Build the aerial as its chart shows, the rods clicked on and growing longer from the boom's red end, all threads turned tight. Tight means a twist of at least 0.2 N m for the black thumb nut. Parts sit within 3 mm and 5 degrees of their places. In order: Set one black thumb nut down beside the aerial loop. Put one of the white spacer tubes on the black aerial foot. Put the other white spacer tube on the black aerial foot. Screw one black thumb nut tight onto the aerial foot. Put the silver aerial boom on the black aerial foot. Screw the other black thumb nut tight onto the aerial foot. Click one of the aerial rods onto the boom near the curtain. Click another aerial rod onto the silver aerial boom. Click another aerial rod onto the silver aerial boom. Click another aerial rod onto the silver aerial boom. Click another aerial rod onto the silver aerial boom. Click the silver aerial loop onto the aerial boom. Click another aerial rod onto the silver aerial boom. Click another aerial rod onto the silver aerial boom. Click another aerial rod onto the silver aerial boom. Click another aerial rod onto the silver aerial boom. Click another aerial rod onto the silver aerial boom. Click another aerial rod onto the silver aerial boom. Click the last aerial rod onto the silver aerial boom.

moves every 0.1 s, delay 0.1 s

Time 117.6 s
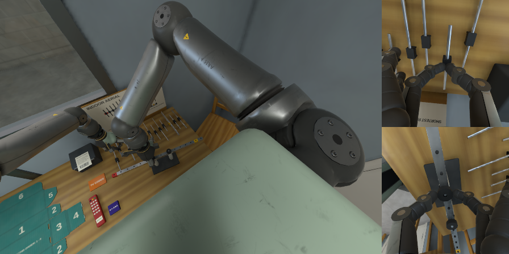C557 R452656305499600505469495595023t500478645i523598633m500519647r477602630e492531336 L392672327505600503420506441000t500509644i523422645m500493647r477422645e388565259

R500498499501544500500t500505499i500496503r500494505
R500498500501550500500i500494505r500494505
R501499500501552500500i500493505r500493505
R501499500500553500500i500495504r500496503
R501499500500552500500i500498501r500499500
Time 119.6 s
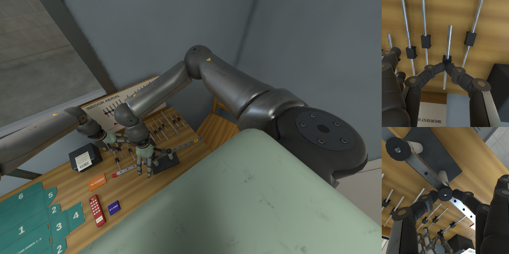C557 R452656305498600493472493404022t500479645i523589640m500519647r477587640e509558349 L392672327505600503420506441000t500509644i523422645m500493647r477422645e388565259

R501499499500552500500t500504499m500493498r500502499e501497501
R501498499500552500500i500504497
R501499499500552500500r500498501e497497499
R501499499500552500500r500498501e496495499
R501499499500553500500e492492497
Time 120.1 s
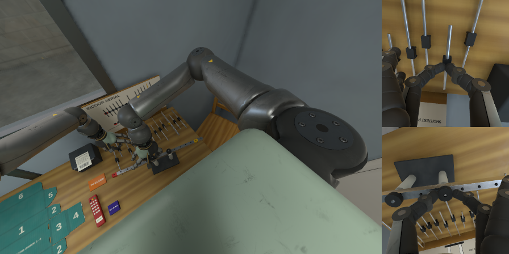C558 R451656305493600498405493469022t500479645i523592638m500519647r477589639e510558349 L392672327505600503420506441000t500509644i523422645m500493647r477422645e388565259

R501499499500549500500e493496497
R501498499500531500500
R501499499500511500500
hold
hold
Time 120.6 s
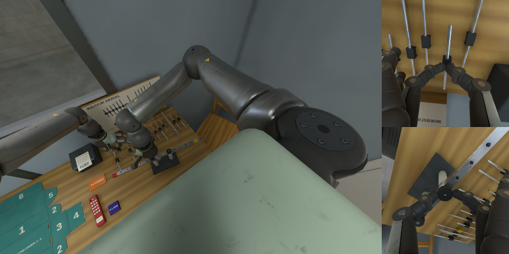C558 R452656305494600502406493534022t500479645i523592638m500519647r477587640e507557348 L392672327505600503420506441000t500509644i523422645m500493647r477422645e388565259

hold
hold
R501499500500498500500t500502499i500501499m500497499
R501499500500495500500t500501500i500501500m500500501
R501499500500487500500t500499500i500501500m500501500
R500499500500477500500t500499500
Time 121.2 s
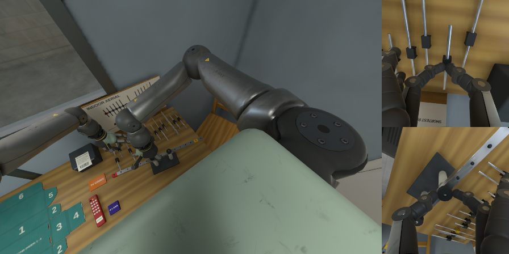C557 R452656305494600502404493528023t500479645i523591639m500520648r477587640e507557348 L392672327505600503420506441000t500509644i523422645m500493647r477422645e388565259

R500499499500463500500t500498500m500501499e501489502
R500499499500452500500m500502500
R500499499500447501500t500496500m500504500
R500499499499446501500t500496500e499489500
R501499499500446500500
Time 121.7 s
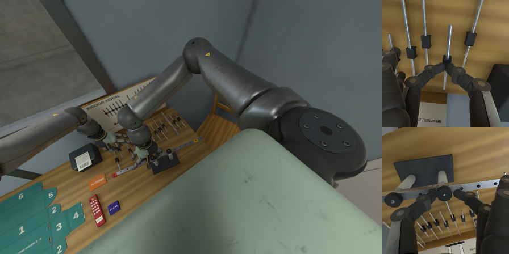C557 R451656305494600496413493452029t500475645i523590639m500522647r477587640e507552348 L392672327505600503420506441000t500509644i523422645m500493647r477422645e388565259

R500499499500446500500t500499500i500506495r500507495
R500499499500446501500i500505496r500510493e491485495
R500499499500446501500t500501500r500512492
R500499499500446500500i500510492r500509494
R501499499500446500500r500505496
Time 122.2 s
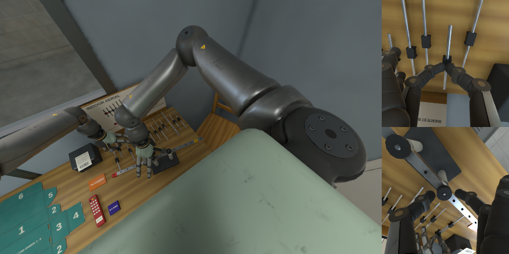C557 R451656304500600493494493400032t500474645i523592638m500524647r477599632e503544346 L392672327505600503420506441000t500509644i523422645m500493647r477422645e388565259

R501499499500446501500r500502498e485484489
R500499498500446501500r500502498
R501499498500446501500i500502498r500503497
R501499499500446501500i500502498
R501499499500446500500e484483484
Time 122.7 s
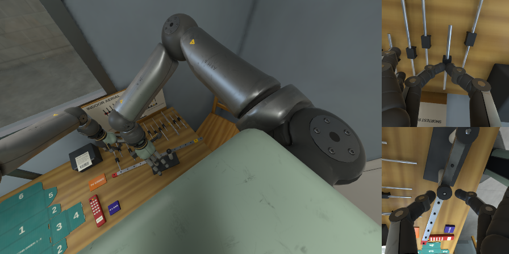C557 R451656304506600496587493451032t500474645i523601631m500524647r477600631e494535339 L392672327505600503420506441000t500509644i523422645m500493647r477422645e388565259

R502500499501447500500i500503497
R502499499500447501500
R501499499500446501500e493496493
R501499499500446501500
R502500499500447500500e497499497
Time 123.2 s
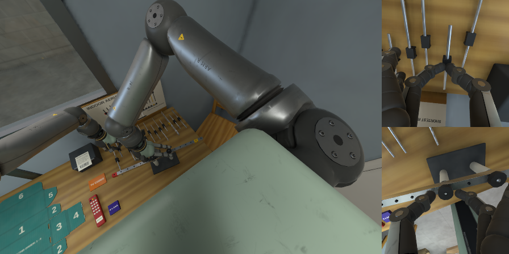C557 R452656304507600502592493537032t500474645i523601631m500524647r477600631e489529334 L392672327505600503420506441000t500509644i523422645m500493647r477422645e388565259

R502499500500446500500e499500499
R502499500500446501500e502501502
R501499500500446501500e502498501
R502500500500446501500e507507508
R502499500500446500500e509509511
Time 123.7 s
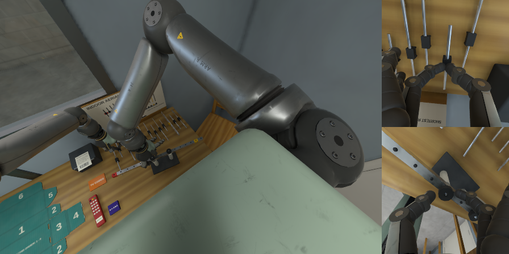C557 R452655305501600507507493599032t500474645i523601631m500524647r477600631e490529334 L392672327505600503420506441000t500509644i523422645m500493647r477422645e388565259

R501499500500450500500
R501499500500468501500
hold
hold
hold
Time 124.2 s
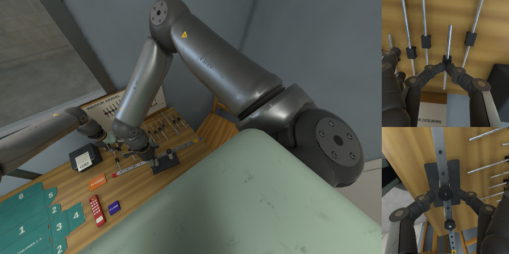C557 R452656305497600506461493592032t500474645i523601631m500524647r477600631e491528335 L392672327505600503420506441000t500509644i523422645m500493647r477422645e388565259

R500500500t500503500i500502498m500497500r500502498
R500500500501502500500t500506500m500494500
R501500500501506500500t500504499i500501499m500494498r500502498
R501500500500512500500t500502500i500503498m500498500r500503497
R501499500500523500500t500502499m500498499
R501499500500535499500t500506498i500500499m500493498r500501499
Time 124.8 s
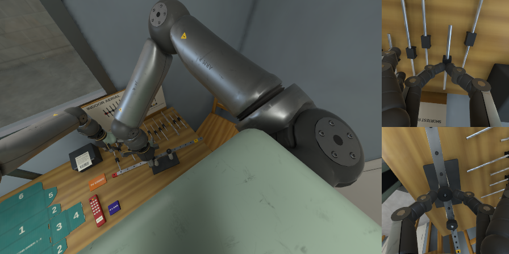C557 R452656305498600507474493596025t500478645i523601631m500520647r477599632e491530336 L392672327505600503420506441000t500509644i523422645m500493647r477422645e388565259

R500500500500544499500i500495504r500499501
R500500500500549500500i500494505r500497502
R501499500501551500500t500504499i500494505r500497502
R501499500501552500500i500494505r500497502
R501500499500552500500i500493505r500495504e506514507
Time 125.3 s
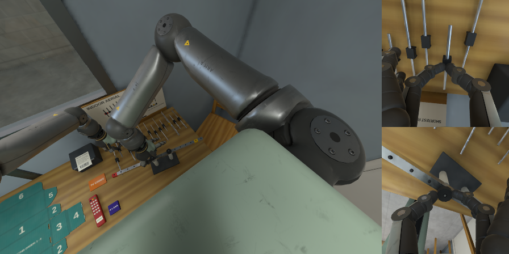C557 R451656305505600506556492582021t500479645i523595635m500518646r477595635e493538339 L392672327505600503420506441000t500509644i523422645m500493647r477422645e388565259

R501500500500552500500i500495503r500494504
R501499500500552500500i500498501r500496502
R501499500501552500500i500498501r500499500
R501500500501551500500i500497502r500498501
R501500499500551500500e510513507
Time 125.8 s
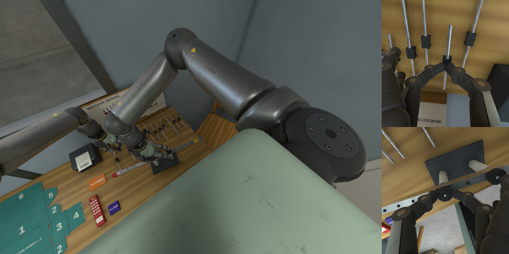C557 R452656305507600501599493510021t500479645i523590639m500518646r477590639e496545342 L392672327505600503420506441000t500509644i523422645m500493647r477422645e388565259

R501500499500552500500
R501500500500552500500
R501499500500552500500
R501499499500552500500
R501500499500552500500
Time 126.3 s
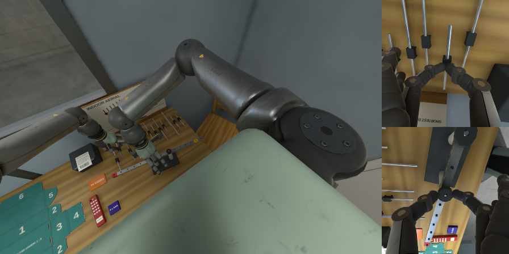C557 R452656305505600495565493424021t500480645i523587641m500519646r477588640e503553346 L392672327505600503420506441000t500509644i523422645m500493647r477422645e388565259

R501500500500552500500e511511505
R501500500500551500500
R501499500501552500500e507504503
R501499500500553500500e505501502
R500500499500552500500
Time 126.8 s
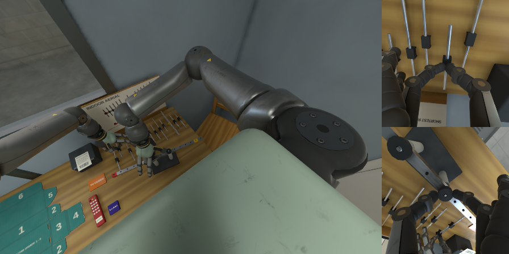C557 R451656305498600494465494406021t500480644i523587641m500519646r477588640e509558349 L392672327505600503420506441000t500509644i523422645m500493647r477422645e388565259

R500500499500552500500e502506500
R501499499500551500500e499497500
R501499500500552500500e497496499
R500500500500552500500e495496498
R501500499500553500500e493496497
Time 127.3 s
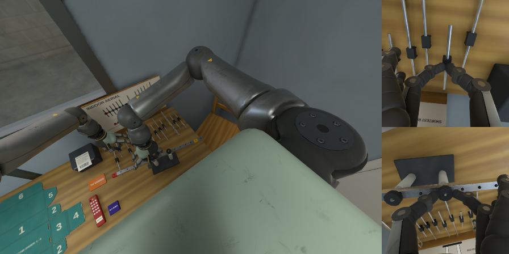C557 R451656305494600498406493466021t500480644i523587641m500519646r477588640e509558349 L392672327505600503420506441000t500509644i523422645m500493647r477422645e388565259

R501499499500548500500
R501499499500531500500
hold
hold
hold
